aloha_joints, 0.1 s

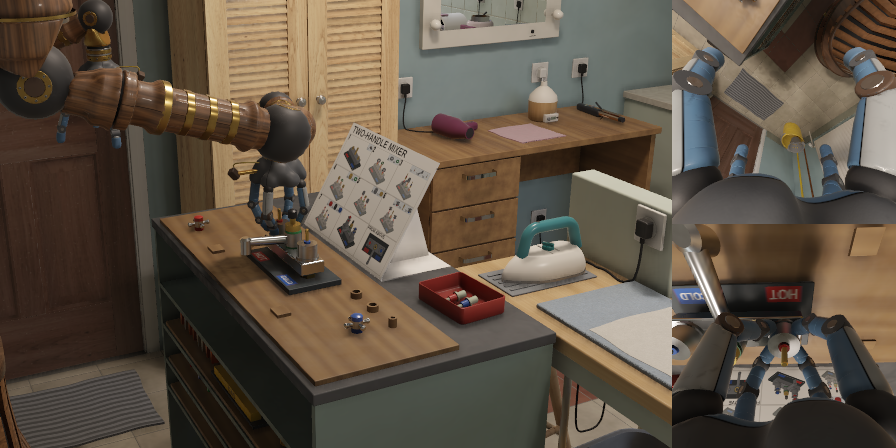R joints 8 73 -93 81 73 -84 30, 658 132 98, 0 0 -100, 71 70 0, 38, tips 0 -29 178, 29 0 178, 0 29 179, -29 -1 178. L joints -73 -66 101 143 83 -115 122, 342 487 283, 0 0 -100, 0 -100 0, 195, tips 0 110 179, 110 0 179, 0 -110 179, -110 0 179. Torso joints 453. Base. Camera -133 -1830 884, 40 85 -35, 90 -43 -1
[-1.272, -1.151, 1.761, 2.492, 1.449, -2.013, 2.125, 1.00, 0.000, 0.110, 0.179, 0.110, 0.000, 0.179, 0.000, -0.110, 0.179, -0.110, 0.000, 0.179, 0.132, 1.266, -1.622, 1.417, 1.272, -1.474, 0.528, 0.19, 0.000, -0.029, 0.178, 0.029, 0.000, 0.178, 0.000, 0.029, 0.179, -0.029, -0.001, 0.178, 0.453, 0.000, 0.000, 0.000]

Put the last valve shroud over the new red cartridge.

[-1.272, -1.151, 1.760, 2.491, 1.448, -2.013, 2.125, 1.00, 0.000, 0.110, 0.179, 0.110, 0.000, 0.179, 0.000, -0.110, 0.179, -0.110, 0.000, 0.179, 0.131, 1.267, -1.625, 1.415, 1.273, -1.469, 0.529, 0.16, 0.000, -0.028, 0.178, 0.028, 0.000, 0.178, 0.000, 0.027, 0.179, -0.028, -0.001, 0.178, 0.453, 0.000, 0.000, 0.000]
